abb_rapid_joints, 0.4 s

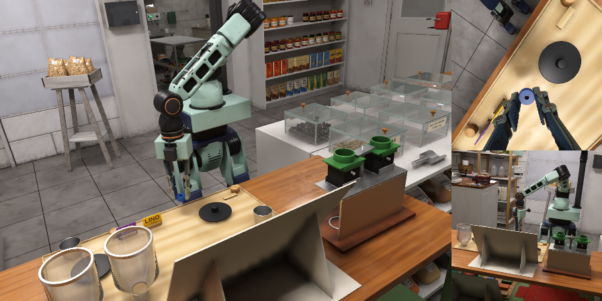R joints -6 56 -61 114 65 53 128, 368 -292 106, 1 -1 -100, 63 77 0, 27. Torso joints 439. Base. Camera 1256 -618 647, -80 45 -41, 52 85 -8
MoveAbsJ [-5.8,56.1,-61.3,114.0,65.0,53.2,128.3], vmax, fine, tool0;
g_MoveTo 27.1;
Set_torso [438.6];
Set_base [0.0,0.0,0.0];

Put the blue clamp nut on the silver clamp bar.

MoveAbsJ [-8.9,50.3,-60.2,115.2,58.8,51.6,109.3], vmax, fine, tool0;
g_MoveTo 0.0;
Set_base [0.0,0.1,0.0];
